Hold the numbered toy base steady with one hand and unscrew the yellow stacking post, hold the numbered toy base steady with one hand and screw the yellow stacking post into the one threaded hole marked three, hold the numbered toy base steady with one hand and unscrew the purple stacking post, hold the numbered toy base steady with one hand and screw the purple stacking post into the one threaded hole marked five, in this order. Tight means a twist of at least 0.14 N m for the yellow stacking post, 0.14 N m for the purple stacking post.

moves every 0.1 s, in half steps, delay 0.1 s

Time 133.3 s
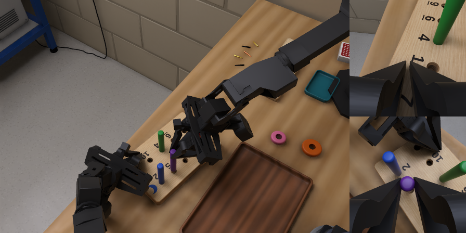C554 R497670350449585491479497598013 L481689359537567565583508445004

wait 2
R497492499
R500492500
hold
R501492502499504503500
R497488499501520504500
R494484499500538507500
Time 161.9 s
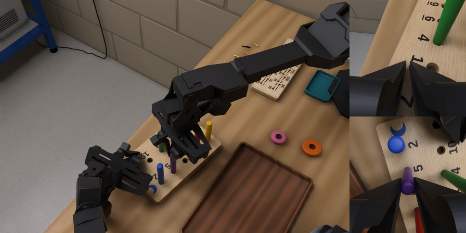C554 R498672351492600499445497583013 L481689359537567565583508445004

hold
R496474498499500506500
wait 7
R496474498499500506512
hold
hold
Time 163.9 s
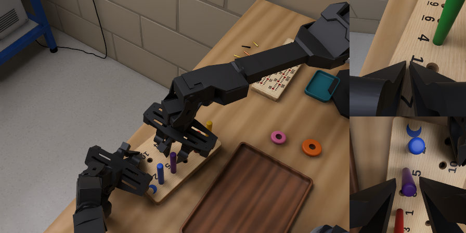C554 R498672351491600499409492540025 L481689359537567565583508445004

R491464497501456509500
hold
hold
R496478498498498504500
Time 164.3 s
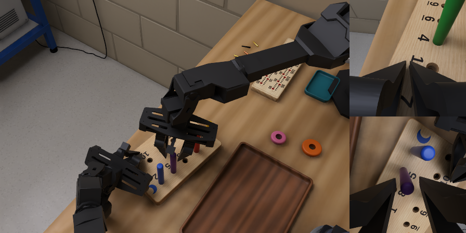C554 R497670351490600498403491522025 L481689359537567565583508445004

R497480499499500503500
R498486501498500501500
R498490501
R497492502499500503500
hold
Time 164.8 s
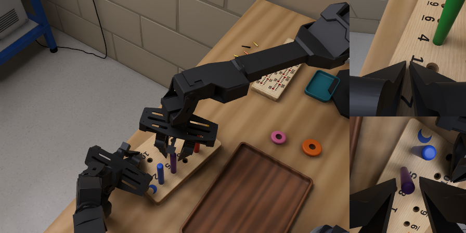C554 R498670351491600498403492522025 L481689359537567565583508445004

hold
hold
R497492502499500503496
R496492505499500503475
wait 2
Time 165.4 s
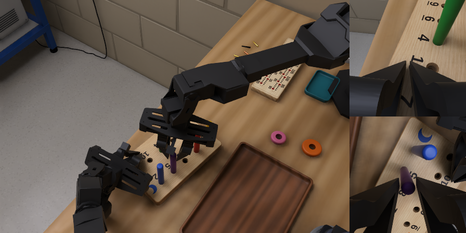C554 R498671351491600499403492522014 L481689359537567565583508445004

hold
R495490503498502501500
R495484503497520502500
R495478503493544504500
R497472502489582505500
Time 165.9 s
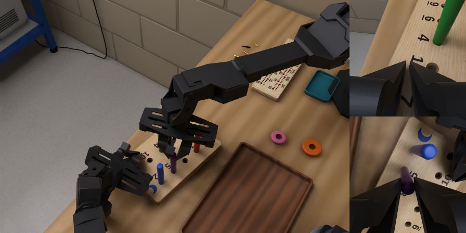C554 R498671351491600498404492526013 L481689359537567565583508445004

R497468499487608506500
R497466499487606506500
R496464498490584507500
R496464498493550507500
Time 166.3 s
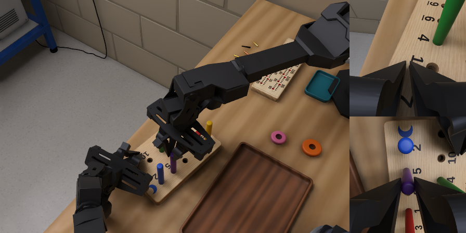C554 R498671351491600499434495575013 L481689359537567565583508445004

hold
hold
R496474498499498506500
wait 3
R496474498499500506500
hold
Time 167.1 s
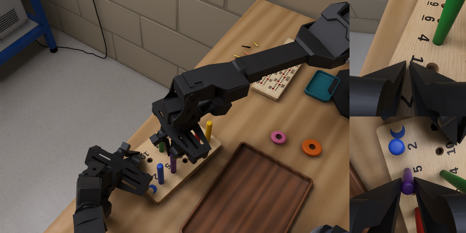C554 R498671351491600499445496584013 L481689359537567565583508445004

hold
hold
R496474498497500507511
hold
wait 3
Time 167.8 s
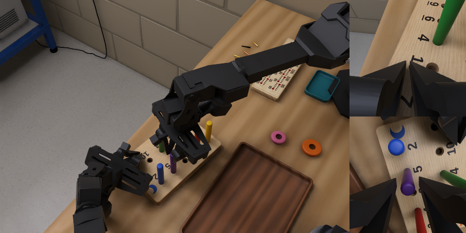C554 R498672351491600499445496584024 L481689359537567565583508445004

R496464498503496512500
R494454499513488520507
R493446497534472532500
R494436495555454545511
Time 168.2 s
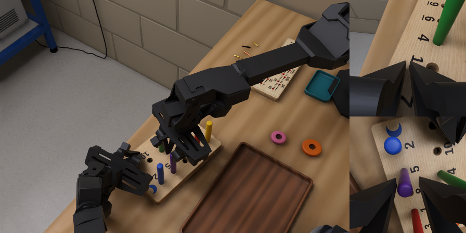C554 R497672352486599507441486580024 L481689359537567565583508445004

R493438490571438551500
R490440492579428553515
R488444496581422549500
R486444500582418543506
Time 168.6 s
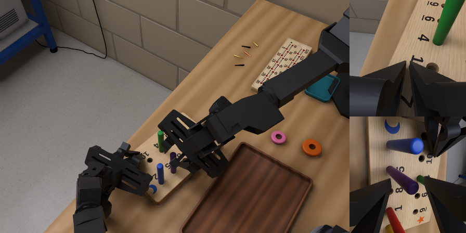C554 R497670351455582535426444538039 L481689359537567565583508445004

R486448500582414536500
R485452496582412529500
R487454495579410524500
R487456495578410519500
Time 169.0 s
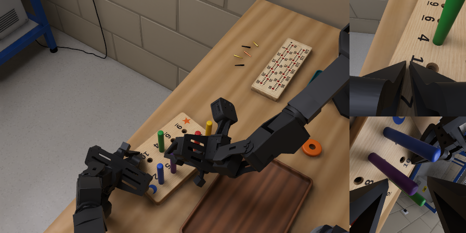C554 R496669351427556539433432471041 L481689359537567565583508445004

R489456495567422517500
R493458493552438513500
R495460496533458509500
hold
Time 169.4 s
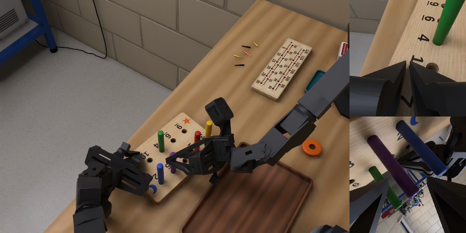C554 R495669350413543525453445431041 L481689359537567565583508445004

hold
R496458498
hold
R496470498499498506500
R494486499501498504500
R492498498
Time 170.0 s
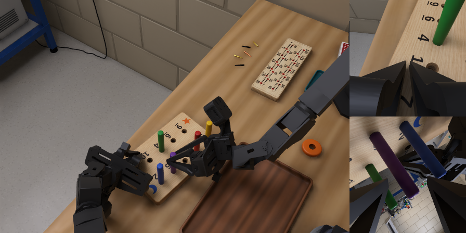C554 R495669350412541522458449425041 L481689359537567565583508445004

R486506497498498504497
R482514498498496504500
R479510497499496506500
R481504496
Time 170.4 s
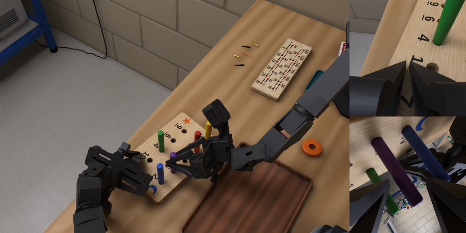C554 R494671350411541521459449425038 L481689359537567565583508445004

R482498495
R487490495499498506500
R488486496
hold
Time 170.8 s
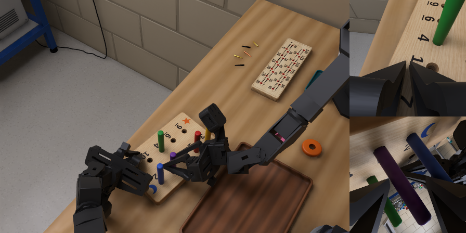C554 R492675350411540520460449424038 L481689359537567565583508445004

hold
R491482497498498504462
hold
hold
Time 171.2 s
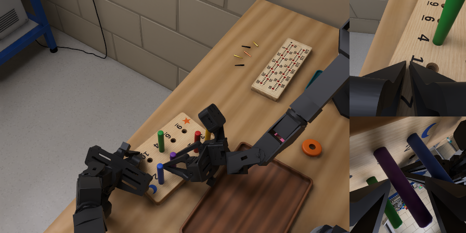C554 R492675350411540520460449424029 L481689359537567565583508445004

hold
R496482493486504507500
R494482495483508507500
R493482497477512509500
R494486502471520507500
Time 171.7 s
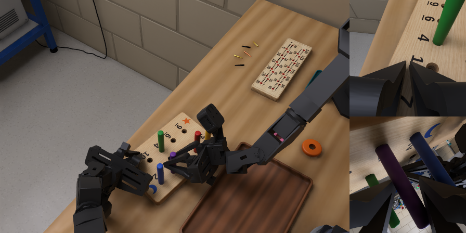C554 R492675350410540520461454420024 L481689359537567565583508445004

R494490509463528506500
R493494514460536505500
R492500520459544504500
R493502522459548504500
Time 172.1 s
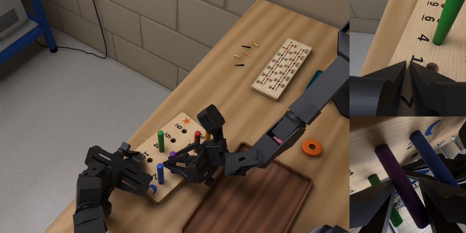C554 R492675351413542527454451426025 L481689359537567565583508445004

R494504523461552503500
R494506523462552501500
R494506523463554503500
R494506523465550505500
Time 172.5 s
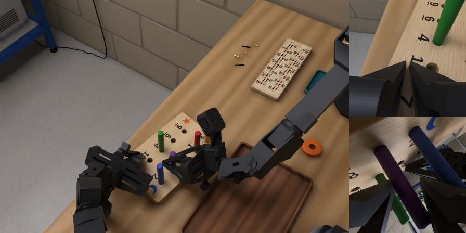C554 R492675352421546541439451437026 L481689359537567565583508445004

R494504523466544506500
R495504521467536508500
hold
R492504517472526512500
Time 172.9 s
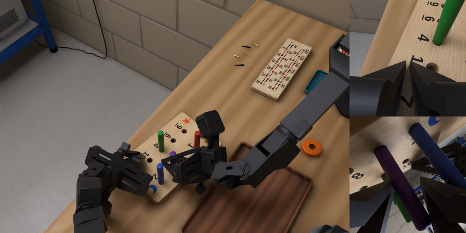C554 R492675353426548547432451445027 L481689359537567565583508445004

hold
hold
R492496510481514511500 L506584462
R496484501493502507510
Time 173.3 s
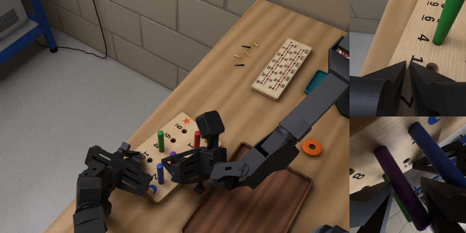C554 R492675353427549549431451446027 L481689359537567565583508445004

R497478495498498504508
hold
hold
hold
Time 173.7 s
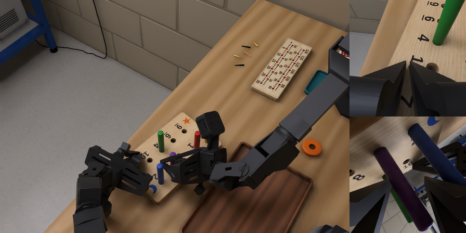C554 R492675353427549548431451446035 L481689359537567565583508445004

R497470495500494507500
R497458492501488512500
R498454489500478517500
R496448483500468524503
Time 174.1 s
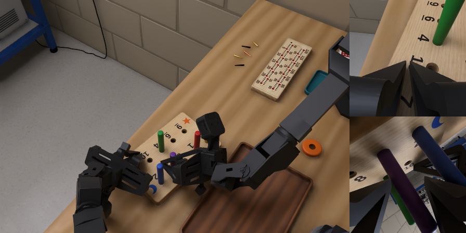C554 R493676353425547547433451443035 L481689359537567565583508445004

R495448482501460526500
R496456483503454522500
R495458489503458519500
R494458495501466516500
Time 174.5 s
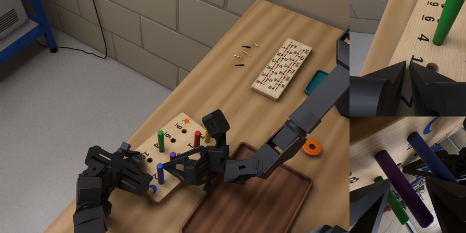C554 R493675350413539530452446431038 L481689359537567565583508445004

R493458497501478512500
hold
hold
R497458495497496507462
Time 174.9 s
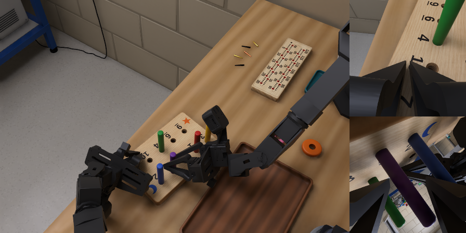C554 R492675350409536520462447424038 L481689359537567565583508445004

R497458495496498508500
hold
hold
hold
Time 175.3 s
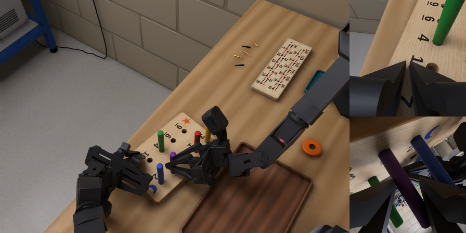C554 R493675350409536520463451421024 L481689359537567565583508445004

R492456496478508510500
R489460495471514510500
R490474500464522508500
R491490501460530505500
R493500504459536504500
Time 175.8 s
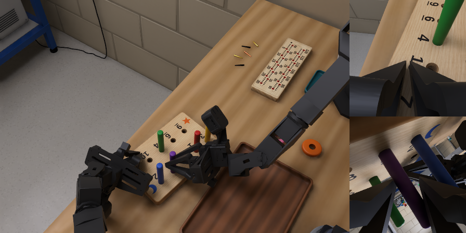C554 R493675350410538523459449425025 L481689359537567565583508445004

R493504507462540501500
R493504512466544499500
R493504514467544498500
R495504513468542500500
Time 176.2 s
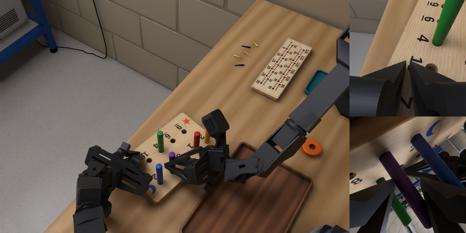C554 R493676351416542535446447435027 L481689359537567565583508444004

R495504513470536501500
hold
hold
R491500508477516509500 L505576465482506502500
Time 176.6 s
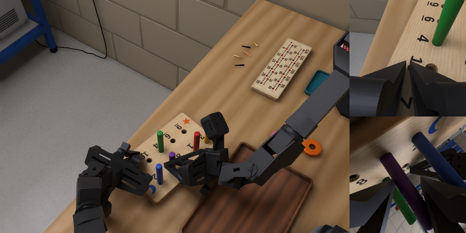C554 R493676351421546541439447441027 L481689359537567565583508444004

R494490502488508508500 L504532485493504500500
R495482496497500507510 L503486505502500499500
R495480496499498506500 L500456514506500498500
R495474496501496504500 L498430518510500500505
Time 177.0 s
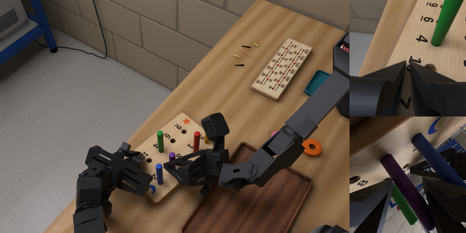C554 R493676351421545541439446443037 L481689359537567564583507445004

R495450496501496504500 L496408519
R495422496497498507500 L495390518512502504513
R496392498 L492392510
R497368499492500510504 L487408499509504503519
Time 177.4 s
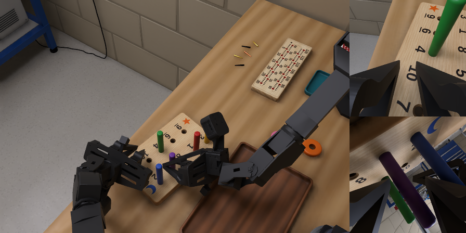C554 R493675351421545541439448440037 L481683360538567564583506445021

R502368506494500509500 L479424483508504502500
R510382518496498508513 L470432467504504499522
R530400545499496506500 L461430454504500499500
R552418576501496502513 L456426445503498501519
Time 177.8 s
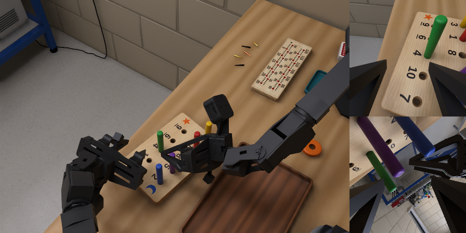C554 R495661352420545540440448439053 L479676356540567563582506443049

R571432609503496501500 L450414437506496501500
R582442631503498501504 L444404429507496503506
R591448641 L436394416507494503500
R595452643499502503500 L432388406508494504500
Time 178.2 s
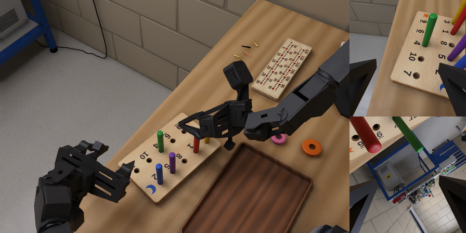C554 R508655372421546541439451437066 L470666344538567564583505444066

R597454640497502507500 L437396415
R594456632496502508500 L452412433506500505500
R580462608494502509500 L473436460
R561470579494500509500
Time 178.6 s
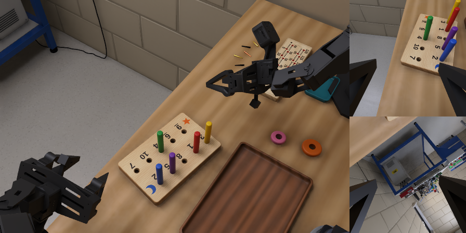C554 R521651392422546541438450439066 L461656333536567565584507446066

R535478544
R516482520
hold
hold
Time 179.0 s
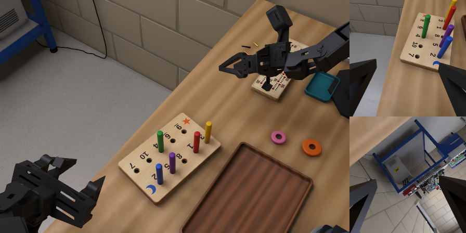C554 R527649399421546541439448440066 L460655331537567564583506445066

R501484502
hold
hold
hold
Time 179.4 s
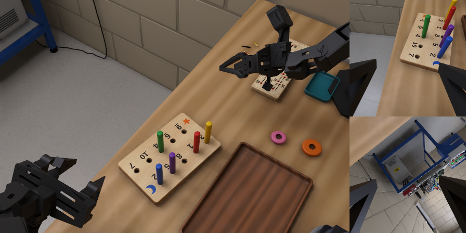C554 R528649399421546541439448440066 L460655331537567564583506445066

hold
hold
hold
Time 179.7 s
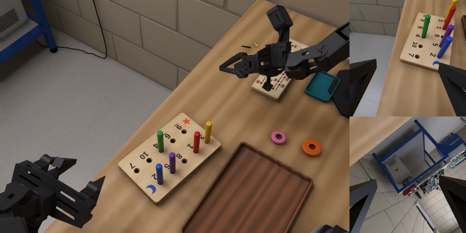C554 R528649399421546541439448440066 L460655331537567564583506445066

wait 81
L498472501
hold
hold
hold
hold
hold
hold
hold
hold
hold
hold
hold
hold
hold
hold
hold
hold
hold
hold
hold
hold
hold
hold
hold
hold
hold
hold
hold
hold
hold
hold
hold
hold
hold
hold
hold
hold
hold
hold
hold
hold
hold
hold
hold
hold
hold
hold
hold
hold
hold
hold
hold
hold
hold
hold
hold
hold
hold
hold
hold
hold
hold
done
